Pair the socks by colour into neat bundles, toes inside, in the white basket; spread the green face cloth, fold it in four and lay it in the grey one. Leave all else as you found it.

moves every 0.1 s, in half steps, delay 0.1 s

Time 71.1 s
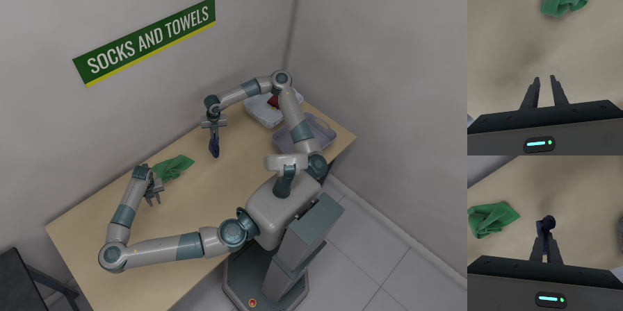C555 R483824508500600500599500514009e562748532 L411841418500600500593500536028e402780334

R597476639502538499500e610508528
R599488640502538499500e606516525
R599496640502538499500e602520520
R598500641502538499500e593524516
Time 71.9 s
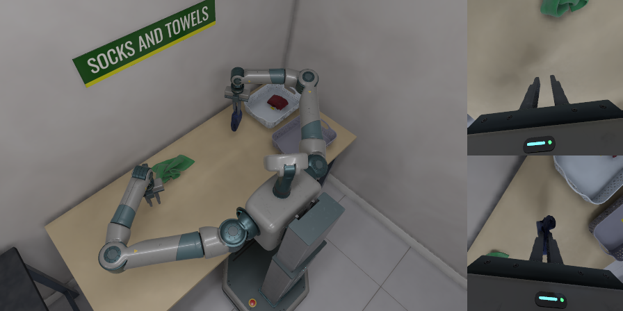C555 R513820552500600499596500473009e596751539 L411841418500600500593500536028e402780334

R599504640502538499500e549522504
R598502641502538499500e537518502
R598502641502538499500
R598502641502538499500
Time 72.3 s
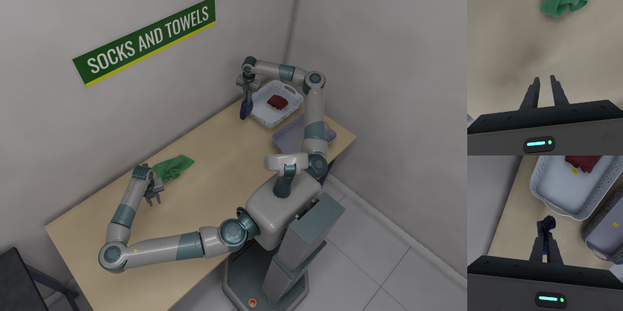C555 R528821575500600499589500454009e605755540 L412841418500600500593500536028e402780334

R598502641502538499500
R597508639502538499500
R593530628503534501500
R584560610506530504500
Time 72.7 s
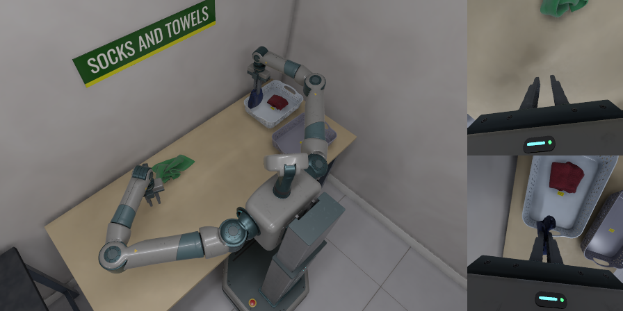C555 R543822597500600499577499437009e607759540 L412841418500600500593500536028e402780334

R565600572510522506500e522550509
R547630535511514508500
R536642500514506511500
R533636477515502513500
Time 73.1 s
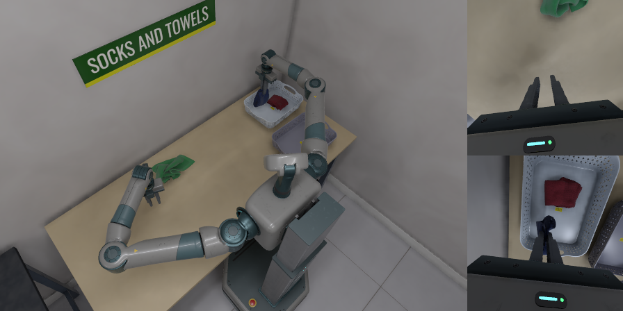C555 R553838609497600503570504428009e610766542 L412841418500600500593500536028e402780334

R538616461517502516500
R543594452516500519500
R543578447517500521500
R540568451517500521500
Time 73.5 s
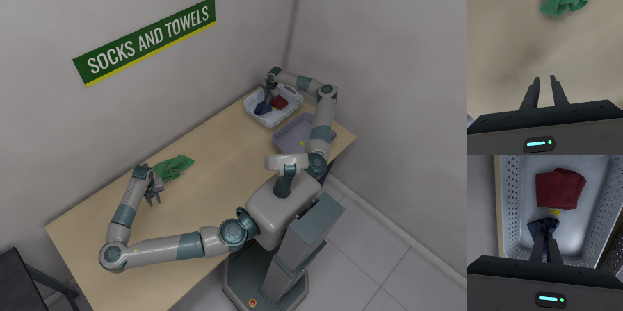C555 R560858603488598513568518429009e631776538 L412841418500600500593500536028e402780334

R535562458515500517500
R530554462514500515523
R523532470
R518508478
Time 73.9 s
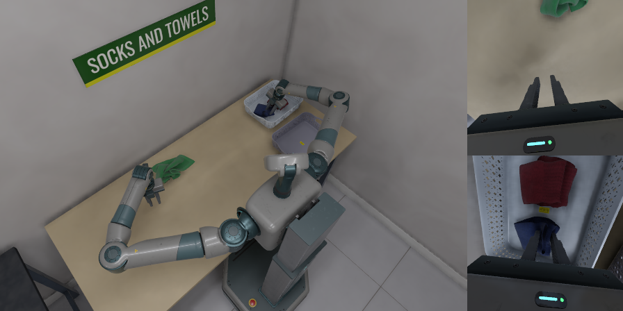C555 R565867597481596521566528431032e642780534 L412841418500600500593500536028e402780334

R517474480502500504500e528492484
R517442480498500501500
R513408487492500493500
R502382495483500484500
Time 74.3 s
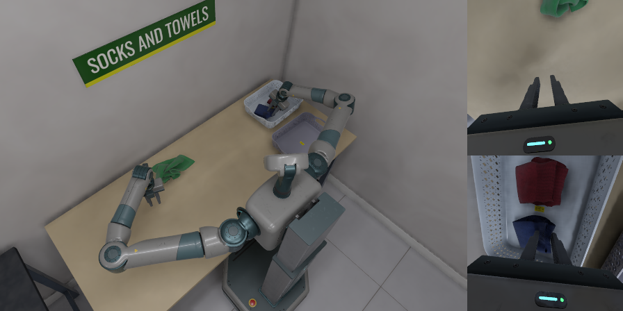C555 R568863595479595522566530431032e649781530 L412841418500600500593500536028e402781334

R489368510474500475500
R478368518469500469500
R476382519470500471500
R478404513474500475500e379440536
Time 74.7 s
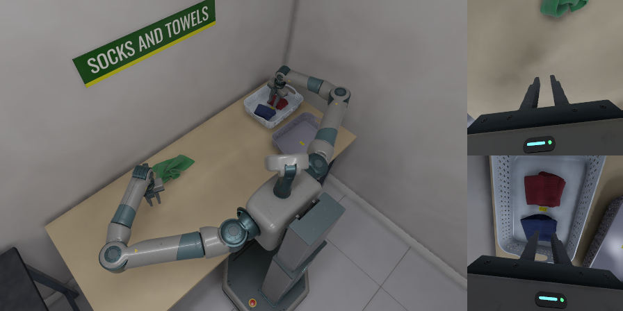C555 R567844597491599509568513428032e640774534 L412841418500600500593500536028e402781334

R486436507
hold
hold
R502494499499500498500
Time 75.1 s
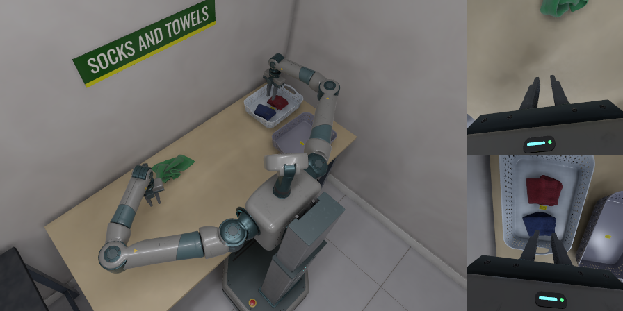C555 R564834598499600500569500428032e626766538 L411841418500600500593500536028e402780334

hold
hold
R476500479500506500500 L496498511500488500500
R451500455500514500500 L493498526500476500500
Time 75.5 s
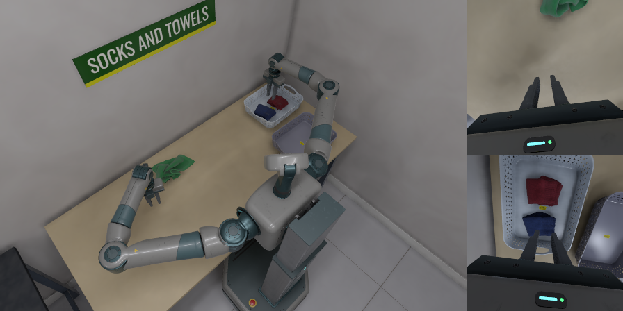C555 R564834598500600500569500427032e625766538 L412841418500600500593500536028e402780334

R418502429498524501500 L488496544499462498500
R395502412498530501500 L483496555499452498500
R380504399498534501500e446482509 L482496563499446498500
R375502393498536501500e436478510 L482496567497442499500
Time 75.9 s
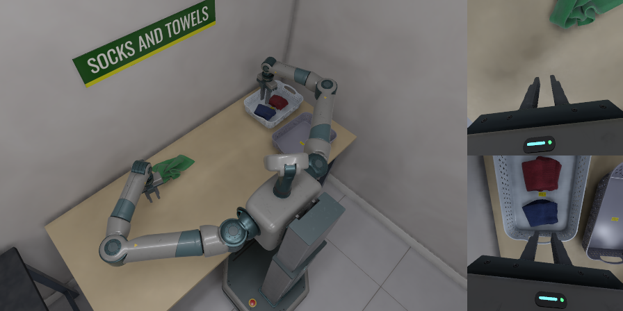C555 R549835586500600499557500418032e620764539 L409841426501600499582500557028e400780342

R374502391496536502500e428478509 L482496567497440499500
R374502391496536502500e418482510 L480494568498440501500
R375506393496536502500e410480507 L480494568498440501500
R374504391496536502500 L481494570498440501500
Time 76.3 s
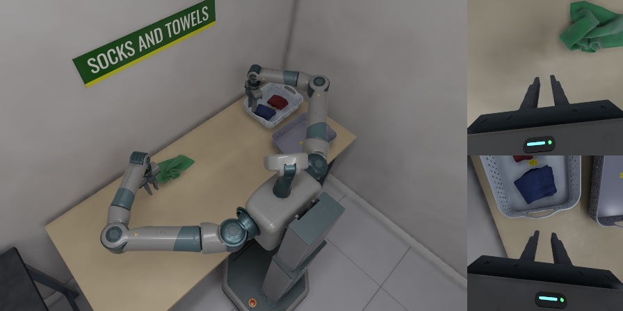C555 R529835569499600498540499408032e609760541 L406840437502600498559501581028e399779354

R375504393496538502500 L483494569498440501500
R374504391496538502500 L482494567498442501500
R373504394496538502500e383482494 L482494567498442501500e505490573
R373504394498536501500 L482496567498442501500
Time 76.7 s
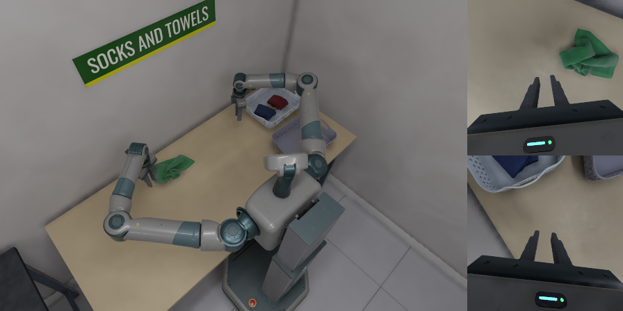C555 R511836555499600497523498403032e598758541 L403840447503600497534502594028e399778362

R373504394497536499500 L480496568498440501500
R374504391497536499500 L480496568498440501500
R374504391496536502500 L481494570498440501500
R374504391496536502500e370490464 L483494569498442501500
